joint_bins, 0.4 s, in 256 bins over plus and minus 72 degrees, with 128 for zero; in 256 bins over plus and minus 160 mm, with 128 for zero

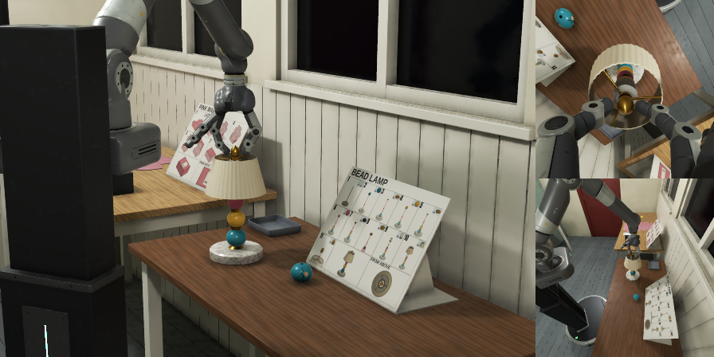R joints -2 39 -8 97 -7 52 -125, 638 -41 321, 0 0 -100, -21 98 0, 31, tips 0 -29 175, 30 124 157, 0 26 178, -30 125 157. Torso joints 904. Base. Camera -1378 -1000 749, 90 38 -23, 39 -92 0

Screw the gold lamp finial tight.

140 128 144 128 114 128 66 52 128 129 128 128 128 128 128 127 128 128 128 128 128 128 128 128
